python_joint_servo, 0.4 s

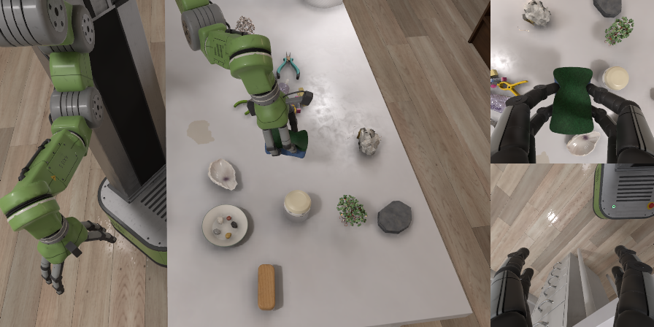R joints 49 -43 69 86 121 147 -18, 272 -416 24, 0 0 -100, 0 100 0, 126, tips 18 -74 147, 18 74 147, -18 74 147, -18 -74 147. L joints -28 -24 84 61 108 141 -93, 485 63 134, 28 16 -94, 52 -85 1, 39, tips 18 27 146, 18 -27 146, -18 -28 146, -18 27 146. Torso joints 605. Camera 774 -436 886, -36 43 -83, 78 62 -2
right.servo_j([0.850, -0.742, 1.209, 1.493, 2.104, 2.566, -0.316])
right.gripper.move(0.126)
right.move_thumb(0.018, -0.074, 0.147)
right.move_index(0.018, 0.074, 0.147)
right.move_middle(-0.018, 0.074, 0.147)
right.move_ring(-0.018, -0.074, 0.147)
left.servo_j([-0.484, -0.415, 1.471, 1.057, 1.885, 2.467, -1.624])
left.gripper.move(0.039)
left.move_thumb(0.018, 0.027, 0.146)
left.move_index(0.018, -0.027, 0.146)
left.move_middle(-0.018, -0.028, 0.146)
left.move_ring(-0.018, 0.027, 0.146)
torso.move(0.605)

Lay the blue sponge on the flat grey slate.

left.servo_j([-0.344, -0.015, 1.270, 0.835, 2.040, 2.315, -1.691])
left.gripper.move(0.024)
left.move_thumb(0.018, 0.023, 0.145)
left.move_index(0.018, -0.021, 0.145)
left.move_middle(-0.018, -0.020, 0.145)
left.move_ring(-0.018, 0.020, 0.145)
